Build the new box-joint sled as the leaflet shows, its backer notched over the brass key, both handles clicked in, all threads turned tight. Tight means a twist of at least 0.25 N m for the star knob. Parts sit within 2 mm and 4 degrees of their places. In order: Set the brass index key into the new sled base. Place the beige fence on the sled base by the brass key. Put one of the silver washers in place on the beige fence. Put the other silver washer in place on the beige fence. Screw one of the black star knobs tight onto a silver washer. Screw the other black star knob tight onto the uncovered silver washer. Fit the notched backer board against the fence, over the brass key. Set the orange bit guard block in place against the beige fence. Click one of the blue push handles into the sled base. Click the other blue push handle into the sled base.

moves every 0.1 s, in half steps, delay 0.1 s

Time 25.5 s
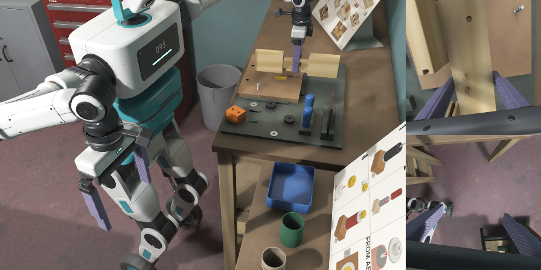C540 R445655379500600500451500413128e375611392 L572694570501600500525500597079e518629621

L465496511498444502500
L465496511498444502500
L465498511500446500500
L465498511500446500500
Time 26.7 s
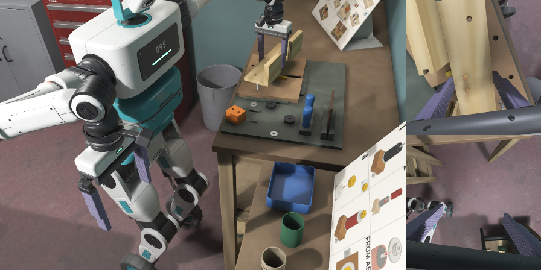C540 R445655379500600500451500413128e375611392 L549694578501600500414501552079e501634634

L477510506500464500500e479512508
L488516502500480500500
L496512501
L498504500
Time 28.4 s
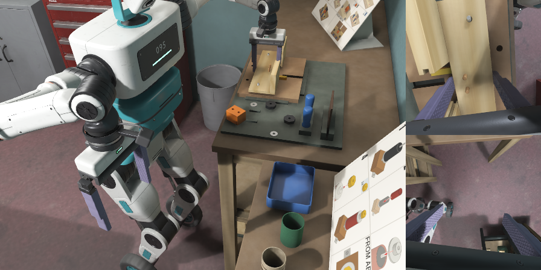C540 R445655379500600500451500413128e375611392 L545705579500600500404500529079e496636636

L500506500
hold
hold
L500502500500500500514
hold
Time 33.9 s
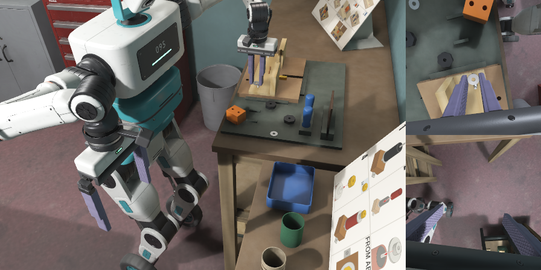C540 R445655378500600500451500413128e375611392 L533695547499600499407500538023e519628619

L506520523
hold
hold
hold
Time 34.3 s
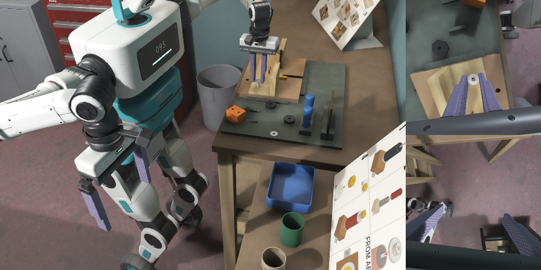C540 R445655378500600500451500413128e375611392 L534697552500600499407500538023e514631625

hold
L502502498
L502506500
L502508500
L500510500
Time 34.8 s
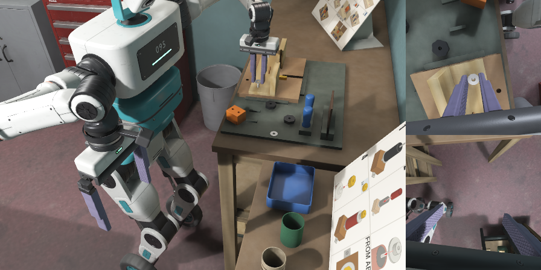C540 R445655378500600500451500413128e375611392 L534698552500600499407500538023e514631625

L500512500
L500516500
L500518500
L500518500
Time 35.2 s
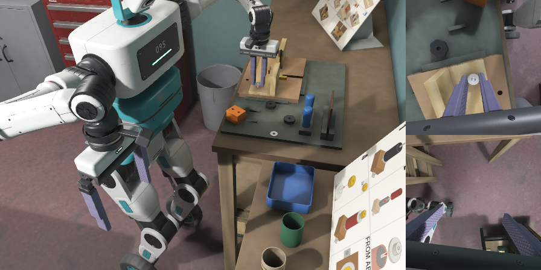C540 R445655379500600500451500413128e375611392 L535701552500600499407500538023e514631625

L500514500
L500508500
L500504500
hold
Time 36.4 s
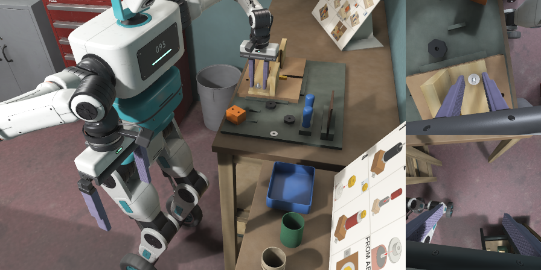C540 R445655378500600500451500413128e375611392 L535704552500600499407500538037e514632624

hold
L494484491
L487470474500502500500
L479476441500506500500e543476459
L471492412500508500503
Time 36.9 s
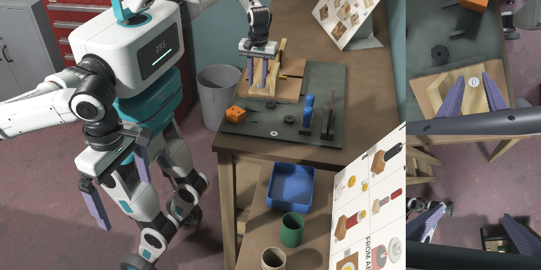C540 R445655379500600500451500413128e375611392 L532700548500600499408500539037e516631623

L479498398500508500500
L490500394500508500500
L507500395500508500500
L521500394498508500500e545486394
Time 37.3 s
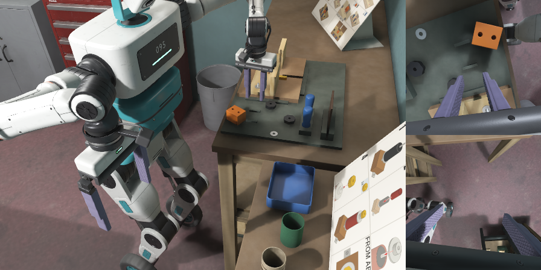C540 R445655379500600500451500413128e375611392 L529699526500600500410500544040e531625603

L533500394498510500500e534486400
L539500395498510500500
L540502399498508500500
L538506408498508498500
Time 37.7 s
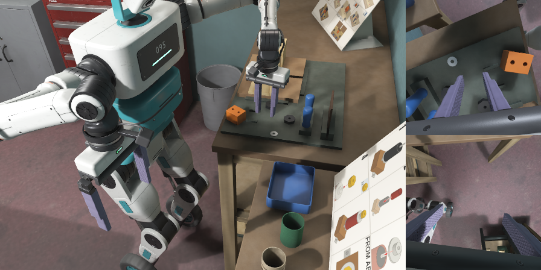C540 R445655378500600500451500413128e375611392 L536699503499600500414499550040e540623580

L526514440
L513522473
L507516493
hold
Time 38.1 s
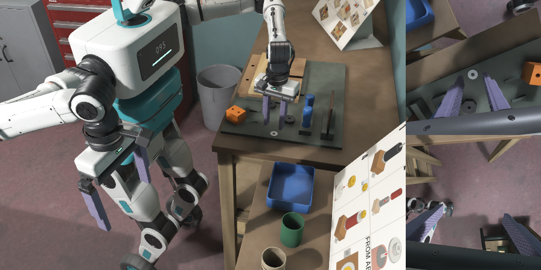C540 R445655378500600500451500413128e375611392 L541703491500600500415500553040e541625566

hold
hold
L500514502500502500500
L500528502
L502534502
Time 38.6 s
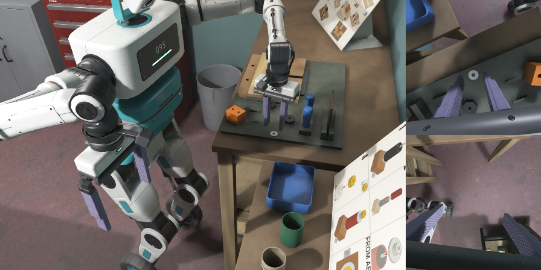C540 R445655379500600500451500413128e375611392 L541704491500600500415500553040e541626566

L502532500
L500524500
L500514500
hold
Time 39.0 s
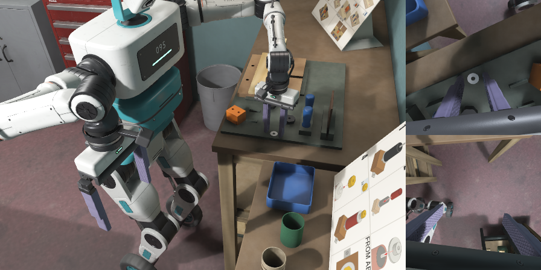C540 R445655379500600500451500413128e375611392 L541711492500600500415500553040e542629566

hold
L500500500502500500460
hold
L500500500500500500500
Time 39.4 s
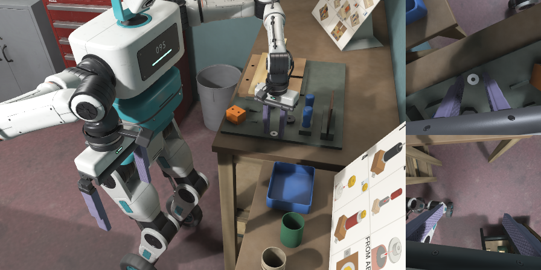C540 R445655379500600500451500413128e375611392 L541711492500600500415500553040e542630565

hold
hold
hold
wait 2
L493474528e498478531
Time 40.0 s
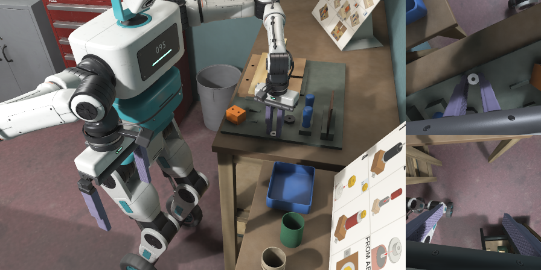C540 R445655379500600500451500413128e375611392 L541711492500600500415500553022e542630565

L487448559
L481436583
L476438600
L474452611
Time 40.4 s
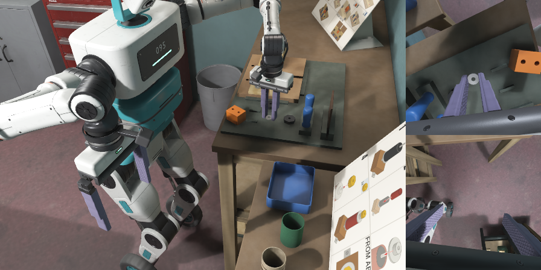C540 R445655379500600500451500413128e375611392 L538701505501600499415501553022e540624577

L475466617
L480482620
L490496624e434512616
L507500625
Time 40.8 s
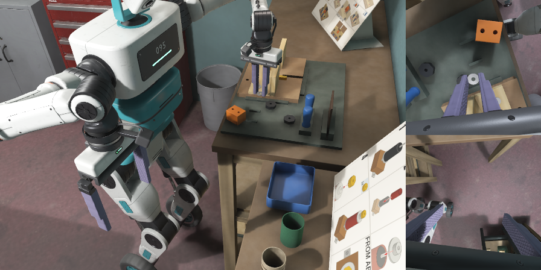C540 R445655379500600500451500413128e375611392 L533694531500600499415501553022e531624603

L521500624
L529502625
L534502626
L536500626
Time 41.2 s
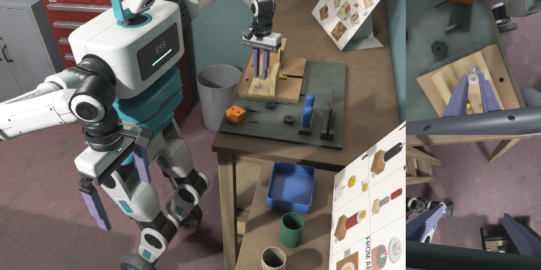C540 R445655379500600500451500413128e375611392 L538695557500600499415500553022e512630626

L536500626
L536500628
L536500628e434524527
L534502626e446522518
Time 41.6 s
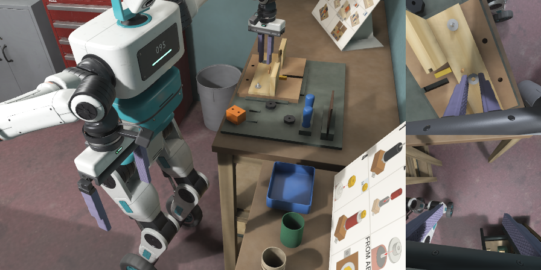C540 R445655379500600500451500413128e375611392 L545694584500600499415500553022e494636637

L532504618e461516511
L524512587
L513520550
L506514523
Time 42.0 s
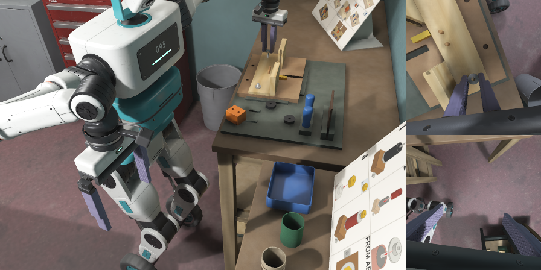C540 R445655379500600500451500413128e375611392 L551696606500600499415500553022e485640640

hold
hold
hold
L500502500
L502504498
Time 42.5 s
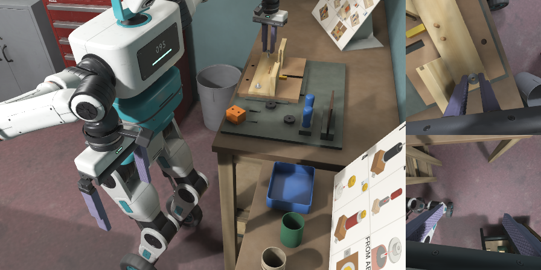C540 R445655379500600500451500413128e375611392 L551697607500600500415500553022e484640640

L502508498
L500510500
L500512500
L500514500
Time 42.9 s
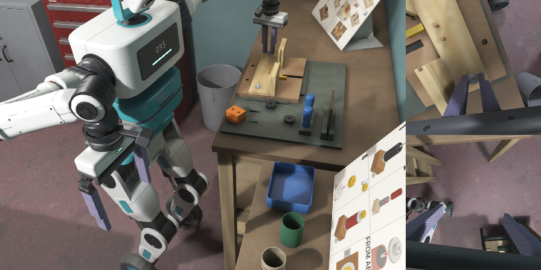C540 R445655379500600500451500413128e375611392 L551699607500600500415500553022e484640640

L500518500
L500518500
L500514500
L500510500
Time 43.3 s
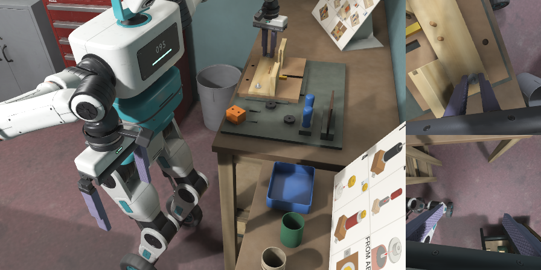C540 R445655379500600500451500413128e375611392 L551703607500600500415500553022e484640640

hold
hold
L500502500500500500516
hold
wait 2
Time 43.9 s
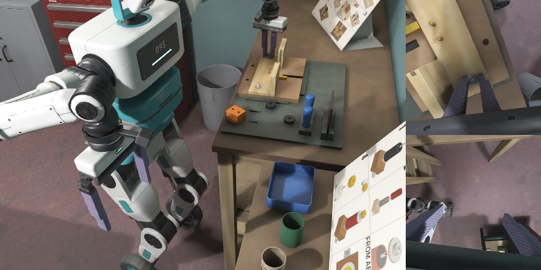C540 R445655378500600500451500413128e375611392 L551704607500600500415500553022e484640640

hold
hold
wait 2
L494480489
L488460468500498500500
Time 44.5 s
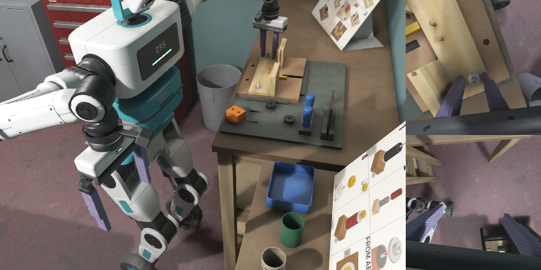C540 R445655378500600500451500413128e375611392 L551704607500600500415500553038e484640640

L477462431500494500500
L465478401500492500504e527494493
L461492387500492500500e542492486
L458498382498492500507e553488480
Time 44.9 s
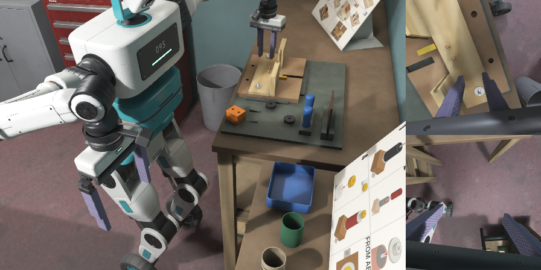C540 R445655378500600500451500413128e375611392 L546697593500600500413500550038e487639639

L458500382498492500500
L458500382498492500509
L458500382498492502500
L458500382498492502503
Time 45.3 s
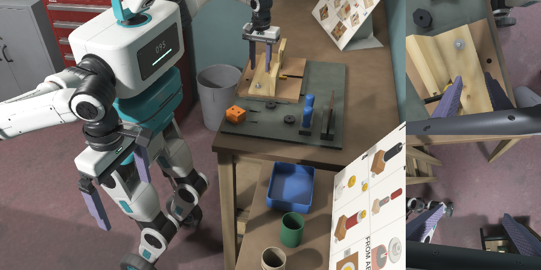C540 R445655379500600500451500413128e375611392 L537697568501600501411500545047e501634633

L457502380498494500500
L464500383498494500500e591464412
L492500400496492501500e573468411
L525500418496490501500
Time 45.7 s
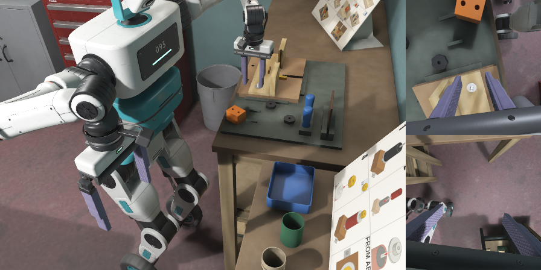C540 R445655379500600500451500413128e375611392 L528697543501600501408500540050e522627617

L565502443498492500500
L587506464498494500500
L564514482498496500500
L528520495
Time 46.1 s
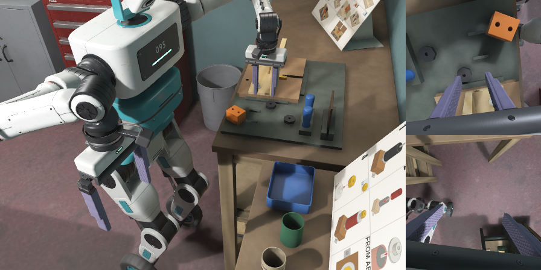C540 R445655378500600500451500413128e375611392 L540697529500600501406499534050e531624603

L506516499
L502506500
hold
hold
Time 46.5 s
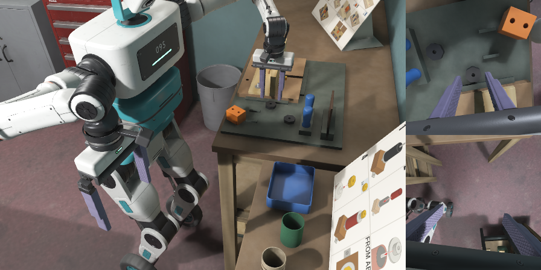C540 R445655378500600500451500413128e375611392 L543700528500600500406500534050e532626602

L500514500
L500528500
L500534500
L500532500
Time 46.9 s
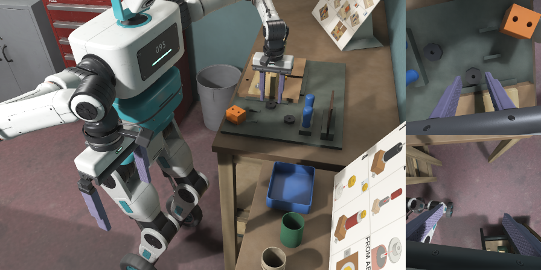C540 R445655379500600500451500413128e375611392 L543704529500600500406500534050e532627602

L500526502e500504502
L500520500
L500514500
L500510500
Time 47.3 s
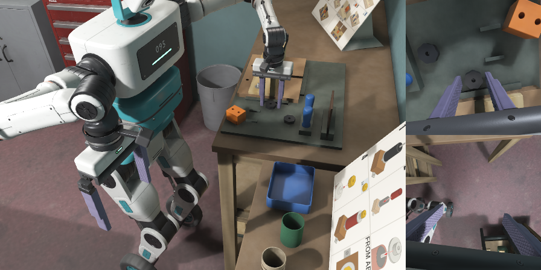C540 R445655379500600500451500413128e375611392 L543709528500600500406500534050e532628602

hold
hold
L500500500500500500460
L500500500500500500460
L500500500500500500460
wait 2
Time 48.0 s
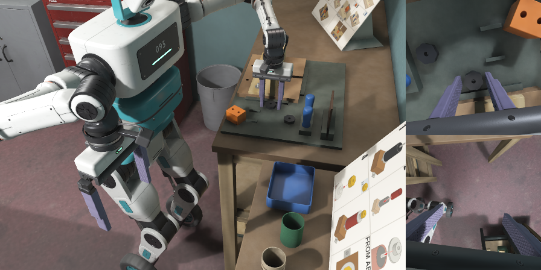C540 R445655379500600500451500413128e375611392 L543710529500600500406500534050e533629601

L500500500500500500490
L500500500500500500490
L500500500500500500490
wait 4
L500458500
L500414500
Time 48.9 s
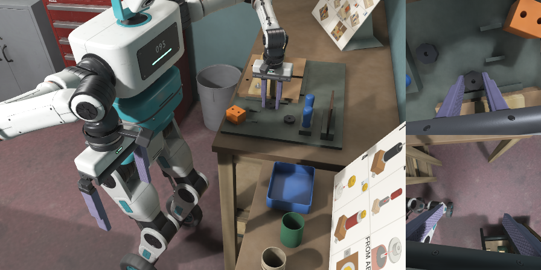C540 R445655379500600500451500413128e375611392 L543709529500600500406500534037e533629601

L500388502e491460508
L497384505500498500500e489456508
L490400524500494502500
L481428550500488502500
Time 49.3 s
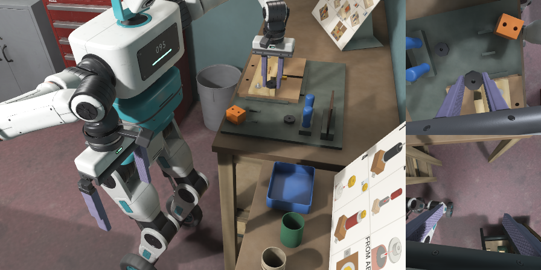C540 R445655378500600500451500413128e375611392 L543685529501600499405501532037e531621604

L470466579500482502500
L465502594500478500500
L472552578502482500500
L481588552502488502500
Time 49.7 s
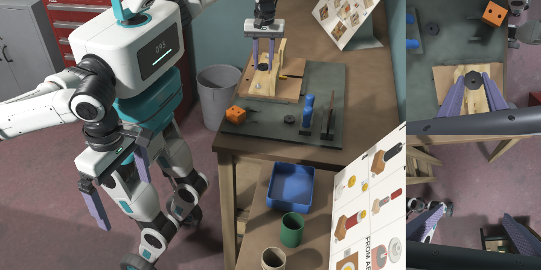C540 R445655379500600500451500413128e375611392 L537681547501600498402501519037e520623618

L489584528502494502500
L494556511
L498526502
L500508500
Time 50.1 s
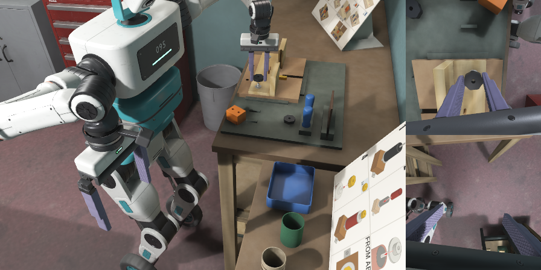C540 R445655379500600500451500413128e375611392 L534696552500600500401500516037e514630624

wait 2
L500502500
L500504500
L500508500
L502512500
